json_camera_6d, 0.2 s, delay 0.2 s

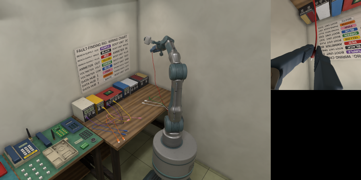R 150 -360 1727, -43 9 90, -90 -12 -42, 8. Base. Camera 1087, -1 -86 -51
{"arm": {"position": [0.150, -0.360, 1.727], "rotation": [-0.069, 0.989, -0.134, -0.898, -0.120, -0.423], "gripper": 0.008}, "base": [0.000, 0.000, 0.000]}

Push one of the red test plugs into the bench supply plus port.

{"arm": {"position": [0.128, -0.426, 1.656], "rotation": [0.016, 0.994, 0.110, -0.870, 0.069, -0.489], "gripper": 0.008}, "base": [0.000, 0.000, 0.000]}
